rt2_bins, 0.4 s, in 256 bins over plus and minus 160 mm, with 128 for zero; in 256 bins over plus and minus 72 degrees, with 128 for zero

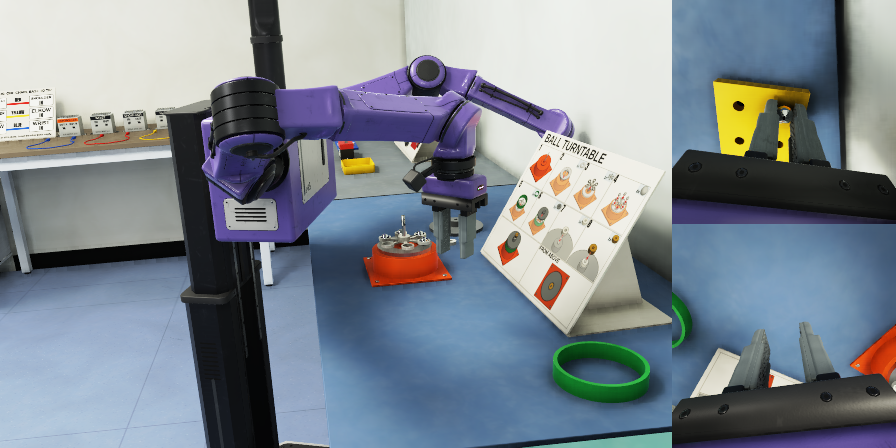R 441 -261 1011, 0 0 -100, -89 46 0, 34. L 630 374 888, 0 0 -100, 100 -8 0, 17. Base. Camera 533 -1302 1385, -26 92 -30, 97 25 -7

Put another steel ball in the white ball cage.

0 128 128 128 128 128 128 162 129 128 147 128 128 128 254 128 128 128
